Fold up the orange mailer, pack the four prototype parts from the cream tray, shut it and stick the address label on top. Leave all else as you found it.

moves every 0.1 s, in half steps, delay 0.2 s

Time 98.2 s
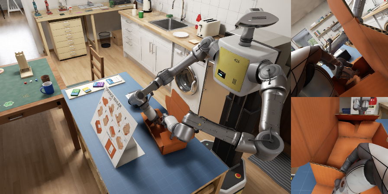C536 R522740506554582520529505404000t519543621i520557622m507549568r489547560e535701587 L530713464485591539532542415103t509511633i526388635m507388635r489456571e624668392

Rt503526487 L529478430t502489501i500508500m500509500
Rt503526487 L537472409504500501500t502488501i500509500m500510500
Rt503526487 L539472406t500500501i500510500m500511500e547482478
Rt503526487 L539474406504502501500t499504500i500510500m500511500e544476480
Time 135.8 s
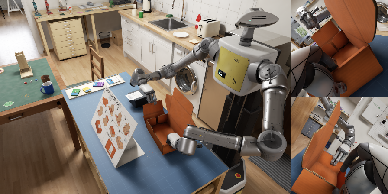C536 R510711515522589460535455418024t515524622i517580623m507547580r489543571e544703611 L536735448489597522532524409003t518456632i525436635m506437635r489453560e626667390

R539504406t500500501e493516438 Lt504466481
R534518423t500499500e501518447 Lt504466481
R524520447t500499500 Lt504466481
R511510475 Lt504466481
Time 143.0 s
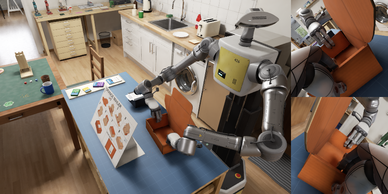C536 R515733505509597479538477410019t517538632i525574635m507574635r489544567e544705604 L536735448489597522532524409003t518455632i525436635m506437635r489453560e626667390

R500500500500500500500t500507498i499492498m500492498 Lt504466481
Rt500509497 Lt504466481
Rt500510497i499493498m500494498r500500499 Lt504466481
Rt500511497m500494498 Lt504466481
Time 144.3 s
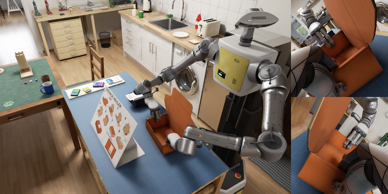C536 R514732505510597478538476411012t517541632i525570635m507570635r489545564e544705605 L535735448489597522533525409003t518455632i525436635m506437635r489453560e627668390

R499502492511500506500i500501500m500501500 Lt504466481
R502504488519500509500i500502500m500502500 Lt504466481
R504504487525500511500t500501499 Lt504466481
R506500487528498511500i500501500m500501500 Lt504466481
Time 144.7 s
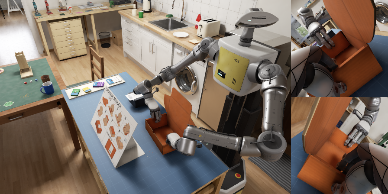C536 R514733504507598483538482409017t517538633i526571635m507572635r489545565e542704604 L535735448489597522533525409003t518455632i525436635m506437635r489453560e627668390

R506498489523500508500t501511497i499493498m500493497r500499505 Lt504466481
R505498495509500504500t503527490i498485496m500486495r500499502 Lt504466481
R502498500500500500500t505539481i497480493m499481492r500500499 Lt504466481
R502500500t505538481i498485495m499486494 Lt504466481
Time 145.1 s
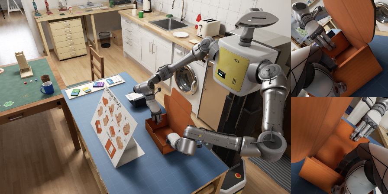C536 R514733503500600501539501408019t516535633i525570635m507570634r489544568e536699599 L535735448489597522533525409003t518455632i525436635m506437635r489453560e627668390

R500502500498500500500t505537481i498485495m499485494r500500497 Lt504466481
R500500500t504537482r500501497 Lt504466481
R500498502496500499500t504537481i498484494 Lt504466481
R499498504492500497500t504536481r500501497 Lt504466481
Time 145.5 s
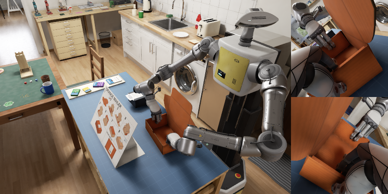C536 R514733503500600499540500408014t517538633i525568634m507568634r489544565e536699600 L535735448489597522533525409003t518455632i525436635m506437635r489453560e627668390

R499500504489500494500t504536481 Lt504466481
R499500504487500494500t504535482m499484493r500501498 Lt504466481
R499498504485500493500t504534482 Lt504466481
R499498506483500493500t503534482 Lt504466481
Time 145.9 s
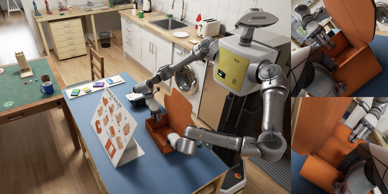C536 R514733504503600493540492409012t517540632i526568635m507569634r489546561e538700602 L535735448489597522533525409003t518455632i525436635m506437635r489453560e627668390

R499498506483502493500t503533483i497482493 Lt504466481
R499498506487502494500t503532484m500482492 Lt504466481
R497498504491500496500t503531484m500481491 Lt504466481
Rt502530484i497480492 Lt504466481
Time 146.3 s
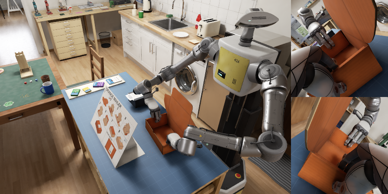C536 R514733504508598481539479410012t517542632i526570635m506570635r489547560e542704604 L535735448489597523533525409003t518455632i525436635m506437635r489453560e627668390

Rt502530484 Lt504466481
Rt502530485 Lt504466481
R502498502t502530485 Lt504466481
R502498502496500497500t502529485 Lt504466481
R499498504489500494500t502529485m498480490 Lt504466481
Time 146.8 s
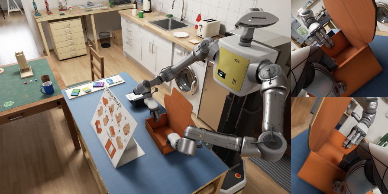C536 R513732504509597478539476411011t517543632i525570635m508570636r489547560e543705604 L535735448489597523533525409003t518455632i525436635m506437635r489453560e627668390

R499498504483500493500t502529485 Lt504466481
R499498504483500493500t502529486 Lt504466481
R501498504483500493500t502528486i498481493 Lt504466481
R500498502483502493500t501527486 Lt504466481
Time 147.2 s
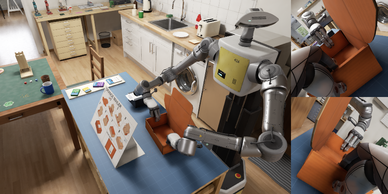C536 R513732505513594469538467414009t518544631i525569635m508569635r489547560e545707605 L536735448489597523533525409003t518455632i525436635m506437635r489453560e627668390

R500498502483502493500t501526487 Lt504466481
R500500502483500493500t501527487i497483494m497483492 Lt504466481
R500498502487500494500t501527486 Lt504466481
R502498502492500497500t501527486m498482491 Lt504466481
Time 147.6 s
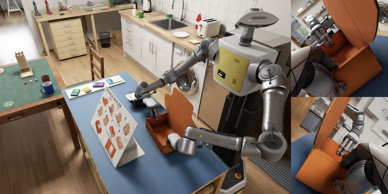C536 R513732505518589458535454418004t518546630i526566634m508566634r489547560e550710605 L536735448489597523533525409003t518455632i525436635m506437635r489453560e627668390

Rt501528486 Lt504466481
Rt501528486 Lt504466481
Rt501527486 Lt504466481
R502496498502500500500t501527486 Lt504466481
R503496494511500504500t500527486 Lt504466481
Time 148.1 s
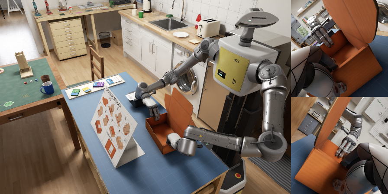C536 R513732505519587455535451420004t518546631i526566635m507566635r489547560e551711604 L536735448489597523533525409003t518455632i525436635m506437635r489453560e627668390

R503498492519500507500t500527486e478486496 Lt504466481
R503502492523500510500t500528486e477482494 Lt504466481
R503506494521500510500t500528486 Lt504466481
R503508494519500507500t500528486 Lt504466481
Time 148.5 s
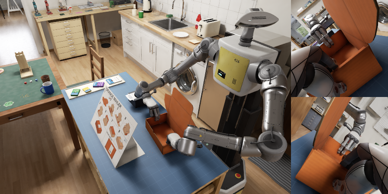C536 R513732505515592464537461416004t518545631i525565634m507565635r489547560e548709605 L536735448489597522533525409003t518455632i525436635m506437635r489453560e627668390

R503512496513500504500t500529485i498485494 Lt504466481
R502514498t500530484m499485492 Lt504466481
R502520498t500530484 Lt504466481
R502526498t500529485i497486494 Lt504466481
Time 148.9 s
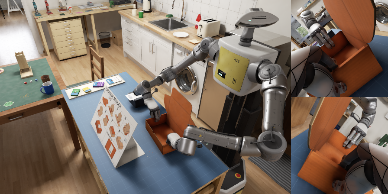C536 R513734505510597477539475411003t518544632i525564634m507564634r489547560e544705604 L536735448489597522533525409003t518455632i525436635m506437635r489453560e627668390

R502530498t503530484i496484494 Lt504466481
R503534496t503530484 Lt504466481
R503534496t503529485m498484493 Lt504466481
Rt503528485i498483493 Lt504466481
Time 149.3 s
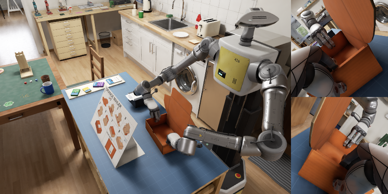C536 R513734505510597476539474411003t518546631i525565634m508565634r489547560e544705604 L536735448489597522533525409003t518455632i525436635m506437635r489453560e626668390

R505532495504502501500t503528486 Lt504466481
Rt503528486 Lt504466481
Rt503528486 Lt504466481
R505528495t501514494i498491497m499491497 Lt504466481
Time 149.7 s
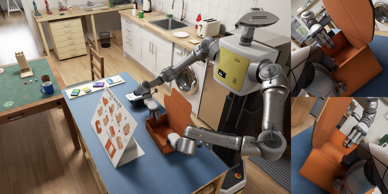C536 R513735505509597476539474411003t518547630i525565635m507566634r489547561e544706604 L536735448489597522533525409003t518455632i525436635m506437635r489453560e626668390

R505520495t500500499i499500500m500499500 Lt504466481
R505516495t500499500i500501500m500501500 Lt504466481
Lt504466481
Rt500501500i501501500m500501500 Lt504466481
Rt500501500i500501500m500501500 Lt504466481
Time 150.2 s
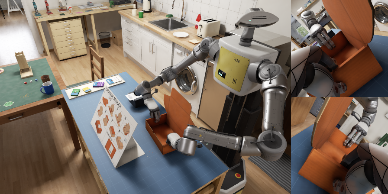C536 R513735505509597476538475411006t518544630i525567635m507567635r489546560e544706604 L536735448489597522533525409003t518455632i525436635m506437635r489453560e627668390

R503504496t500498500i500504500m500504500 Lt504466481
R502486498t498488501i500508500m500508500r500499502 Lt504466481
R502462498t497481503i500509501m500509501r500498508 Lt504466481
R502438498t497483503i500506501m500505501 Lt504466481
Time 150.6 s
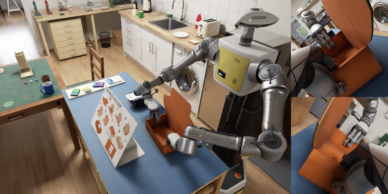C536 R513735505508597476538475411010t518543631i525568635m507569634r489546560e544706605 L536735448489597522533525409003t518455632i525436635m506437635r489453560e627668390

R499426508t498492502r500499506 Lt504466481
R492418523r500499505e476472510 Lt504466481
R484428546 Lt504466481
R472456574 Lt504466481
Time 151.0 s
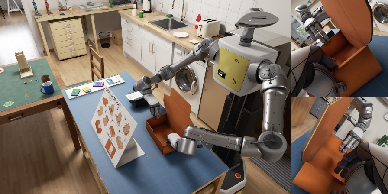C536 R513723505509597477538476411037t514524634i525577636m507577635r489544568e540701606 L536735448489597522533525409003t518455632i525436635m506437635r489453560e627668390

R465474593 Lt504466481
R464480599 Lt504466481
R464478597502504498500t500497500i500503500m499503500e510476555 Lt504466481
R468472596502510498500t499494500i500506500m499507500e514476555 Lt504466481
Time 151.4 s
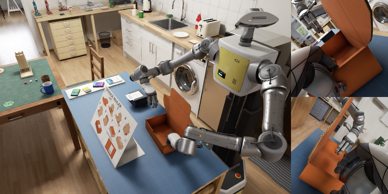C536 R507711520509597477538475411036t514525634i525577636m507577635r489543571e539695616 L536735448489597522533525409003t518455632i525436635m506437635r489453560e627668390

R472466597502514500500t498491500i500509500m500510500e519472562 Lt504466481
R477462595504518501500t499491500i500508500m500509500e523468565 Lt504466481
R479458594504522501500m500505500e527466564 L511518504501496492500t504466481
R479456594504524501500e529464562 L521514508501488492500t504466481
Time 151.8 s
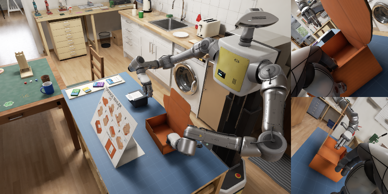C536 R500705542507597477532476408048t513519634i526583636m507583635r489543571e543689629 L536735448489597522533525409003t518455632i525436635m506437635r489453560e627668390

R481456592504524499500e530464558 L532514514503480492500t504466481
R483456592504524501500 L541514520503472494500t504466481
R487464571504520501500 L546514525501466494500t504466481
R496482532 L546514529503464494500t504466481
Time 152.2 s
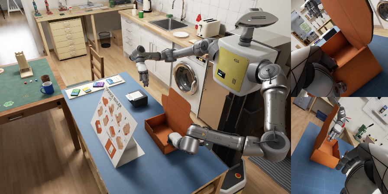C536 R495696563503597478515478404058t512513634i526588636m507588635r489543571e550682644 L538735449488597521541524412003t518455632i525436635m506437635r489453560e630666388

L543514534505466495500t504466481
L542514538505468495500t504466481
L541514542505466497500t504466481
L539514544505464497500t504466481
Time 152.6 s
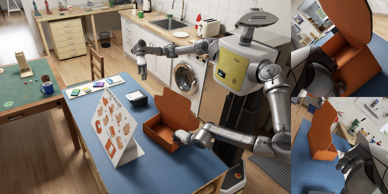C536 R493691573501598479507479402059t512513634i526588636m507588635r489543571e553677650 L546735455484597517562524425003t518455632i525436635m506437635r489453560e641666385

L537514545505464497500t504466481
L533514545505464497500t504466481
L528512538504468499500t504466481
L521512530504476499500t504466481
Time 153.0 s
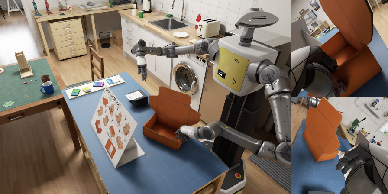C536 R493691572501598479507479402059t512513634i526588636m507588635r489543571e553677650 L553735463480597513579524443003t518455632i525436635m506437635r489453560e655687394

L515512521505484497500t504466481
Lt504466481
Lt504466481
Lt504466481
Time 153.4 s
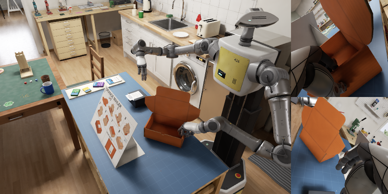C536 R493691572501598479507479402059t512513634i526588636m507588635r489543571e553677649 L556735469477597509588525458003t518455632i525436635m506437635r489453560e662701404

Lt504466481
Lt504466481
Lt504466481
R504498499 Lt504466481
Lt504466481
Lt504466481
Lt504466481
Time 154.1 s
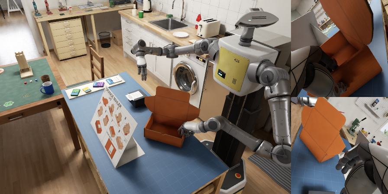C536 R493691572501598479507479402059t512513634i526588636m507588635r489543571e553677649 L556735469477597509588525459003t518455632i525436635m506437635r489453560e662702405

Lt504466481
L502500498500500500500t504466481
Lt504466481
Lt504466481
R504496501 Lt504466481i497521491
Lt503471485i498518493m500515492
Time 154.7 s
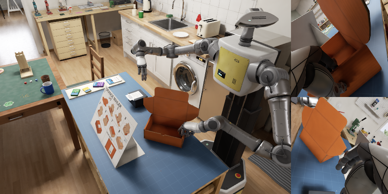C536 R493691572501598479507479402059t512513634i526588636m507588635r489543571e553677649 L556735469477597508588524458003t518455632i525435635m506437635r489453560e662702405

Lt501487495i500508498m500507497
Lt500501500i501500500m499500500
Li499499500m499500500
L502500500m500499500
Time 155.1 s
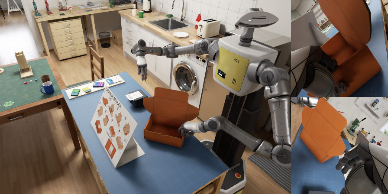C536 R493691573501598479507479402059t512513634i526588636m507588635r489543571e553677650 L556735469477597508588524459004t518456632i525435636m507436635r489453560e662702405

Lt500500499i499499499
Lt500501499i500498499m500498499
Lt499508500i500494499m500494499r500501502
Lt497515501i501491500m500491500r500503505
Lt498513502i501494501m500493501r500503509
